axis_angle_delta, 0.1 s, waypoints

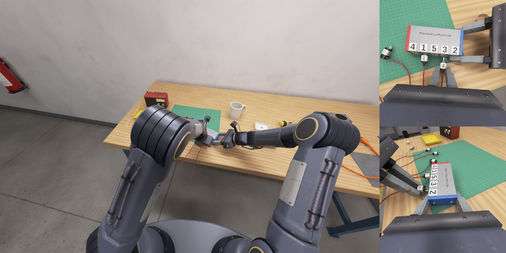R 589 -95 19, 41 74 -53, 88 -48 0, 60. L 541 -34 29, 39 -21 -90, -49 -87 0, 14. Camera 55 6 636, 71 6 -71, 9 -100 0

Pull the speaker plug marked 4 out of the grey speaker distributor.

right position: 0.1 0.0 0.0; rotation: -0.33 -0.10 -0.94 0.3; gripper: 5.1
left position: -0.4 1.7 2.1; rotation: -0.18 0.98 -0.11 0.5; gripper: 0.0
